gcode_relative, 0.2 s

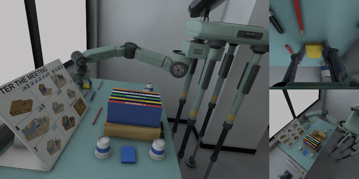R 848 39 806, 1 -47 -88, 100 3 0, 50. Base. Camera 489 1032 1269, 2 -91 -41, -99 -7 10

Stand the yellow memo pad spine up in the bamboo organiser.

G91 G1 X0.0 Y0.0 Z20.0 A-0.1 B-0.8 C0.5 S44.5
